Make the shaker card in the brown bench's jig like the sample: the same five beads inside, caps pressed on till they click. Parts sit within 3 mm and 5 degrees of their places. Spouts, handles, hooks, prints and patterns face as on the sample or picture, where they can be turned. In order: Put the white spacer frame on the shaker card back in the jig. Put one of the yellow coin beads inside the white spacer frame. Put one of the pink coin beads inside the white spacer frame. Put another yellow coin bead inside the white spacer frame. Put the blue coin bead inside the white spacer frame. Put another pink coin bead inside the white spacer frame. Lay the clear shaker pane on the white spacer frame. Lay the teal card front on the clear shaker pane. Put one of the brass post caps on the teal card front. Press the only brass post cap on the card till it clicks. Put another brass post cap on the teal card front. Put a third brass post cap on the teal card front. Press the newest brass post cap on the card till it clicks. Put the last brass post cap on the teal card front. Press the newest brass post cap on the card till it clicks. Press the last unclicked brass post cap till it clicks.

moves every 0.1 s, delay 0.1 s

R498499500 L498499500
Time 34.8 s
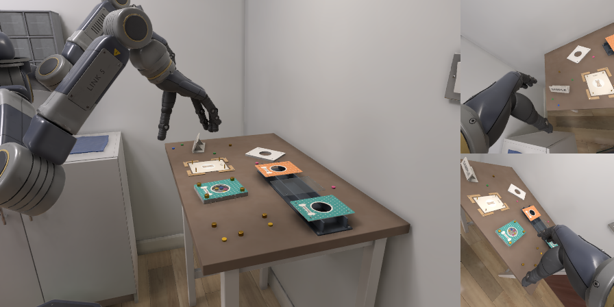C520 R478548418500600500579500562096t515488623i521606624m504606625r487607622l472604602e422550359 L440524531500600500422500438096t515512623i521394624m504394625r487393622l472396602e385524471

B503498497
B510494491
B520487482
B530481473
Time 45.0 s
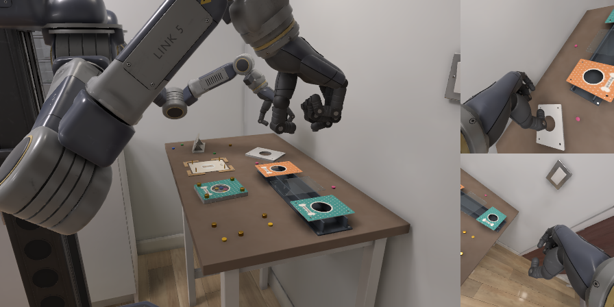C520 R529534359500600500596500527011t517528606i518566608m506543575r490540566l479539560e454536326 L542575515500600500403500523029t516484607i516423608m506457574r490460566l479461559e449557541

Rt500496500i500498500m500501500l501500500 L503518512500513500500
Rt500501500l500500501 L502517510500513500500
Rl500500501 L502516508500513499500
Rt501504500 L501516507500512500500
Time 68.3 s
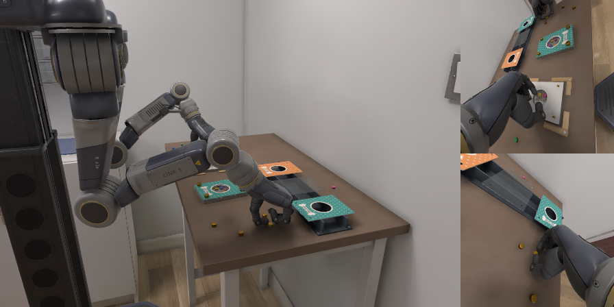C520 R525606409499600500599501517002t517534606i518559608m506543574r490540566l478539560e429584407 L477595505500600500423500563009t518470606i518436608m506456574r490459566l478461559e407585489

Rt500501500 L475497533500510500500
Rt500499499i500500499 L481498524500508500500
Rt500501498i500499498m500500498r500500498l500500498 L485498520500506500500e489499528
Ri500497499m500500497r500500497 L485498519500506500500e482497532
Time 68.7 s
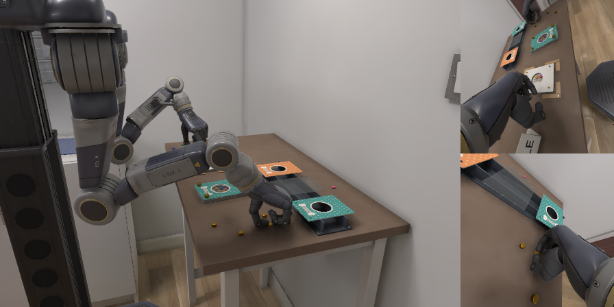C520 R525606409500600500599500517001t517534606i519556608m506544574r490540566l478539560e429584407 L467594519501600500432501573009t518470606i518436608m506456574r490459566l478461559e405585501

Rt500503499i500498500m500500497l501500497 L480498525500507501500e476492538
Rm500500497r500500497 L473496535500511500500e470485547
Ri500498499m500500497l501501498 L468496542500512500500e465479550
Rr500501498l500501498 L467496543500512500500e466474547
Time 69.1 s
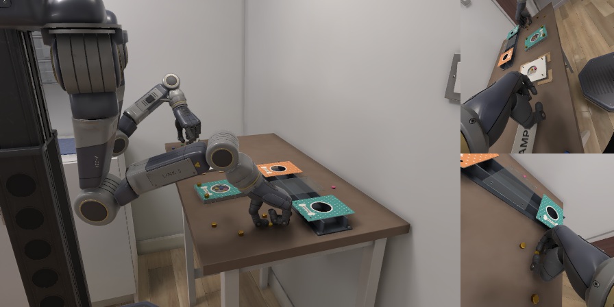C520 R525606409500600500598500517001t517534606i519556608m507544570r490540563l479539557e429584407 L457593532501600500443500582009t518470606i518436608m506456574r490459566l478461559e392579520

R499496500 L472499538500512500500e470473538
R499489500500499500500 L479506528500510500500e480480524
R498483503 L486512517500507500500e492491509
R494480509501498500500 L493516507500505500500e501501498
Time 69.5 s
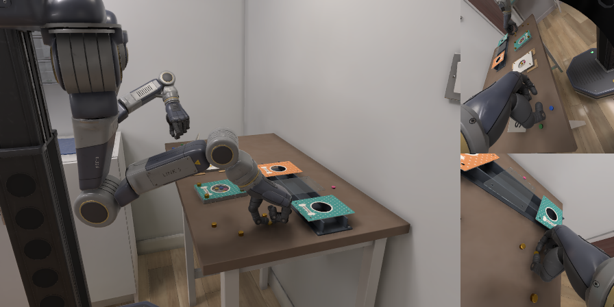C520 R525603410500600499598500518000t517535606i519556608m507544568r490541561l479540555e431585402 L446594547501600500456501590009t518470606i518436608m506456574r490459566l478461559e383571531

R488483521501497500500 L498513501e504504495
R481490535500497500500
R476495545500497500500
R474496549500497500500e475491529
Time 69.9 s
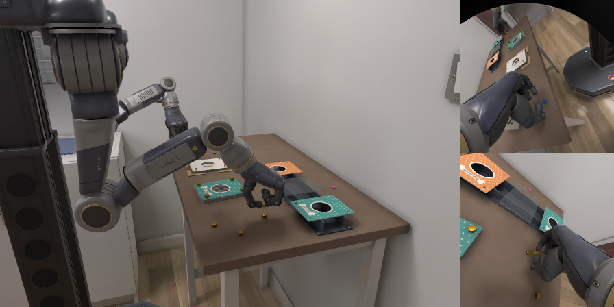C520 R519597421500600500598500522000t517535606i519556608m507544568r490541561l479540555e427584407 L446599548501600500459501591009t518470606i518436608m506456574r490459566l478461559e384572529

R474497549500496500500e478491521
R475497548500496500500e482493514
R475497548500496500500e485493511
R475497548501495500500e486492512
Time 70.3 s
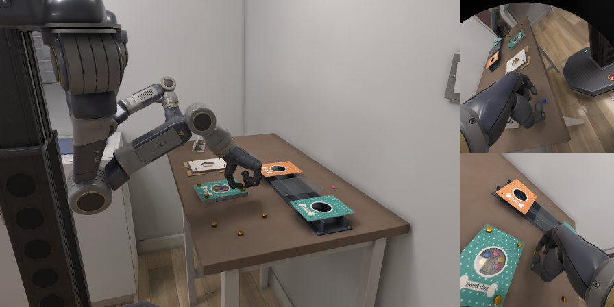C520 R508595444500600499596500527000t517535606i519556608m507544568r490541561l479540555e418580414 L446599548501600500459501591009t518470606i518436608m506456574r490459566l478461559e384572529

R475497549501495500500e487491514
R475497549500496500500e487490516 L499500499
R475496549500496500500e488489518
R474496548501496500500
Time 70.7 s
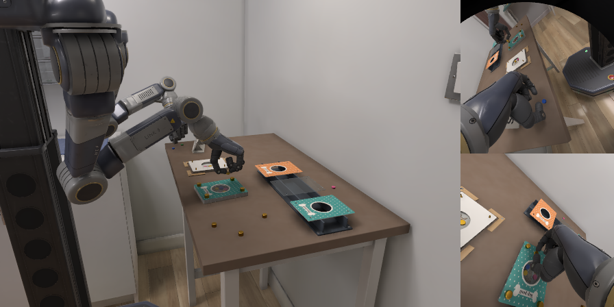C520 R498594466500600499594500534000t517535606i519556608m507544568r490541561l479540555e413576422 L446599549501600500459501591009t518470606i518436608m506456574r490459566l478461559e384572529

R474497548501496500500
R475497549501496500500e492487519
R476498547500496500500e498490516
R477501543500496500500e498490515
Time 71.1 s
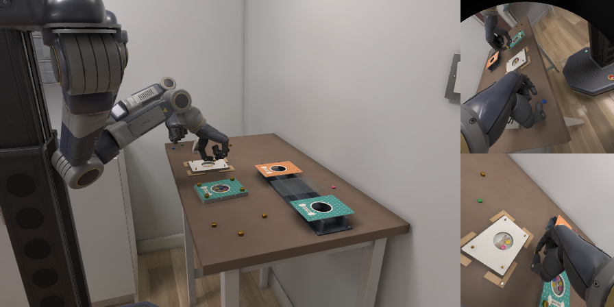C520 R487593488500600500592500539000t517535606i519556608m507544568r490541561l479540555e409570430 L446599548501600500459501591009t518470606i518436608m506456574r490459566l478461559e384572529

R482507534501497500500e498493510
R488517522501498500500e501500502
R493522510500498500500
R497520502
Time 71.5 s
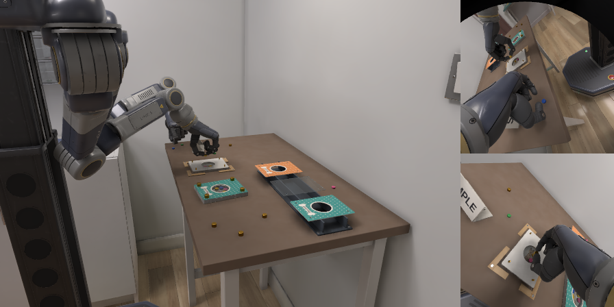C520 R480598502500600499590500543000t517535606i519556608m507544568r490541561l479540555e409569431 L446599549501600500459501591009t518470606i518436608m506456574r490459566l478461559e384573529

R499514499t500501500
Rt501500500i500499500
R500501499t500498500i500502500
Rt500497500i500504500
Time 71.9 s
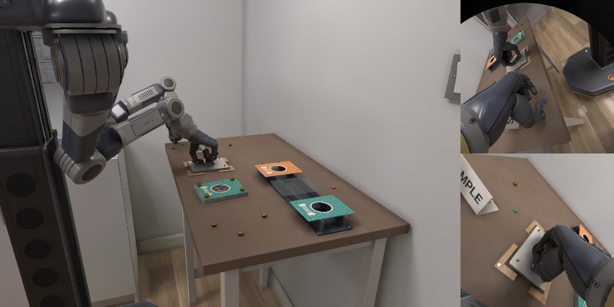C520 R480603502500600499590500544000t517534606i519556608m507544568r490541561l479540555e410570430 L446599548501600500459501591009t518470606i518436608m506456574r490459566l478461559e384573529

Rt499495500i499507500m500500501r500500501
Rt500497500i499507500m500500502r500500502l500500502
Rm500500504r500499503l500499503
Rm500500504r500499503
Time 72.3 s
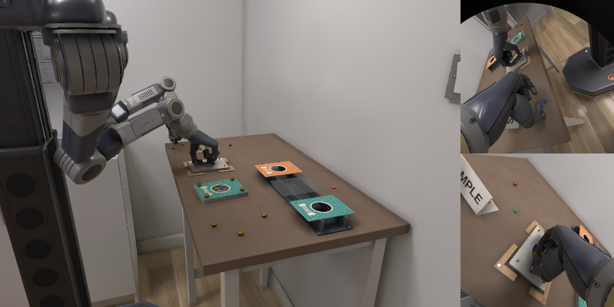C520 R480603502500600499590500544008t517530606i518563608m507544570r490541562l478540556e410570430 L446599548501600500459501591009t518470606i518436608m506456574r490459566l478461559e384572529

Rm500500504r500500502l501499503
Rr500500502
hold
hold
hold
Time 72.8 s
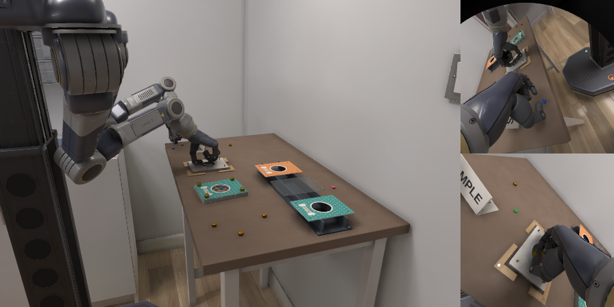C520 R480603502500600499590500544009t517530606i518564608m507543574r490540566l479539560e410570430 L445599548501600500459501591009t518470606i518436608m506456574r490459566l478461559e384573529

hold
L499499498
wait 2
L500499499
hold
R499498499 L500500499
R499491499 L499507499e504504494
R499483498 L499513499501500501500t499496500i500504500e507508490
R501472495 L499515499t500495500i501505500e508508489
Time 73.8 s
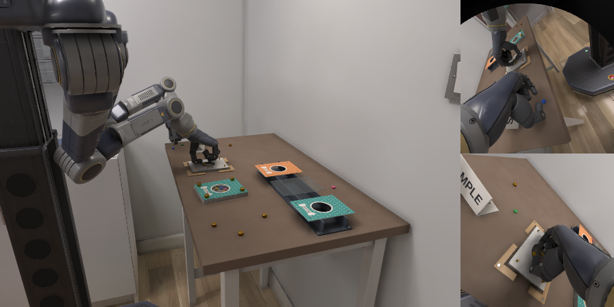C520 R480601502500600499590500544009t517530606i518564608m507543574r490540566l479539560e409569431 L446601548500600500459500591009t518470606i518436608m506456574r490459566l478461559e385574527

R502465489501499500500 L500514499i501505500e507507490
R505471475500498500500 L500509499i501505500e504504494
R508482462500497500500e503510487 Lt500499500i500505500
R511492451500496500500e510519476 Lt500499500
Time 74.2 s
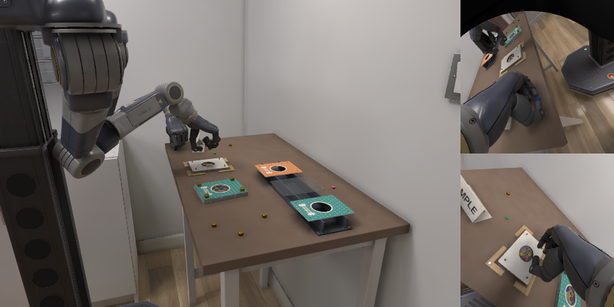C520 R482588494500600500589500546009t517530606i518564608m507543574r490540566l479539560e409570430 L446606548500600500459500591001t518465606i519442607m506456574r490459566l478461559e387576524

R512497446500496501500e513521470 Lt500502500i499500500
R513498446500496501500e514520469 Lt500500498i500501499m500500499r500500499l500500499
R513498446500495500500 Lm500500497r500500497l501500498
R513499445499495500500 Lt500498499i500502500l501500497
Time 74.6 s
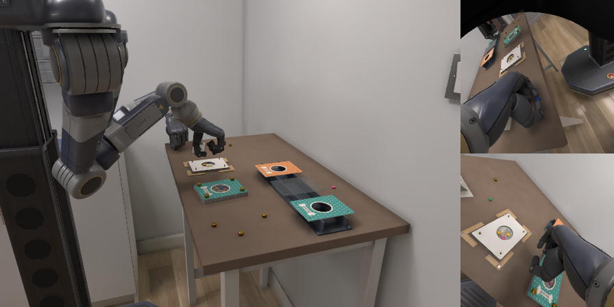C520 R487587471500600501586500551009t517530606i518564608m507543574r490540566l479539560e415579416 L446606548500600500459500591001t518466606i519443607m506456574r490459565l478461559e387576524

R513499445499495500500 L499499500m500500497r500500497
R513498446500495500500 L499493500m500500497l500499498
R514497448500495500500 L499486499r500499498e494494509
R520498449500495500500 L501480496500498500500t500498500i500502500m500500498l500499499e492492511
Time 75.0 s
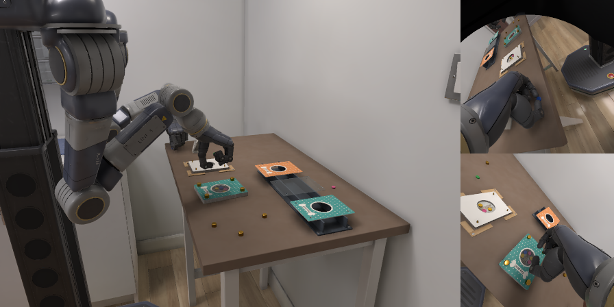C520 R493586448501600500581499558009t517530606i518564608m507543574r490540566l479539560e420583404 L446604548500600500459500591000t518465605i519445607m507456570r490459562l479460556e386575526

R527499452499495500500 L503477493500496500500e494493509
R535498464499495500500 L511481486500496500500t500496501i501504501m500500505r500501505l500501504e501498503
R541499475500495501500 L519487478500496500500e507504497
R546500487500494501500e565494439 L526492470500495500500t500496501i500503500e512508492
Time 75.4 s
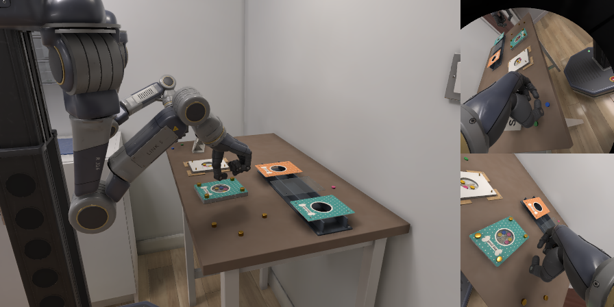C520 R506585430501600500577500564009t517530606i518564608m507543574r490540566l479539560e439585388 L449596544499600500455499589000t518462606i519447608m507456571r490459563l478461557e386574528

R540499499500495500500e553489458 L523495472500495500500t500496500e511508492
R520498504 L512498485t500496500
Lt500499498i500503498r500500499
Lt501499498i501504498m500500498r500500497l501500498
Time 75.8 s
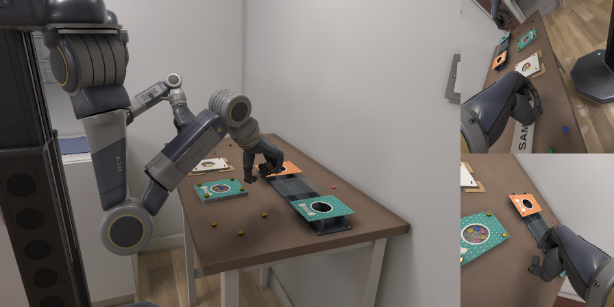C520 R520585429499600500573501569009t517530606i518564608m507543574r490540566l479539560e453582377 L457594535499600501450499587000t517459607i519448608m507456574r490460566l478461560e389576526

Lm500500497l501500497
Lt500498499m500500497r500500497
Li500502499m500500498
L496500502500501500500t500499499i500500499
